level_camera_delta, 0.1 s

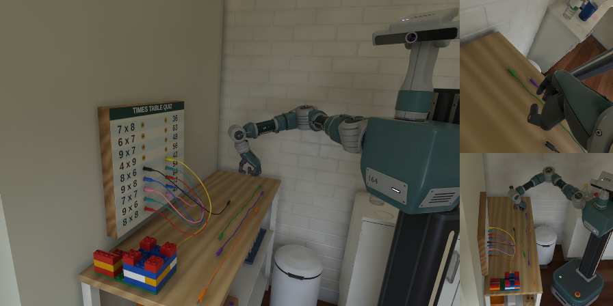R 106 418 1171, -20 96 18, 98 21 -4, 11, tips 17 28 107, 17 65 108, 6 44 74, -10 40 66, -21 39 59. Base. Camera 511, 1 26 97, 100 -5 0

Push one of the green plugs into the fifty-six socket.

R539523534501516490499t500500500i500500500m500500500l500500500 B500500500
